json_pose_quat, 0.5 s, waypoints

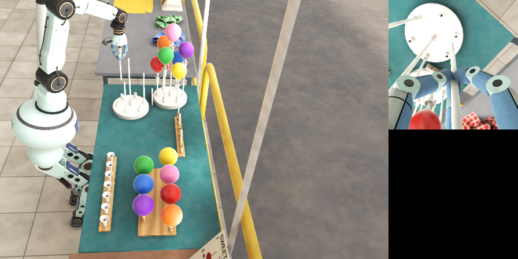R 330 197 336, -1 1 -100, 8 100 1, 2, tips 0 -8 146, 9 5 146, -8 5 146. Base. Camera 143 -1703 1435, 26 72 -65, 96 -27 8
{"arm": {"position": [0.330, 0.197, 0.336], "rotation": [0.003, -0.039, -0.999, -0.005], "gripper": 0.002, "thumb": [0.000, -0.008, 0.146], "index": [0.009, 0.005, 0.146], "middle": [-0.008, 0.005, 0.146]}, "base": [0.000, 0.000, 0.000]}

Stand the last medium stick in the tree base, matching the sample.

{"arm": {"position": [0.331, 0.210, 0.243], "rotation": [0.002, -0.044, -0.999, -0.011], "gripper": 0.000, "thumb": [0.000, 0.001, 0.141], "index": [-0.004, -0.002, 0.138], "middle": [0.006, -0.002, 0.137]}}
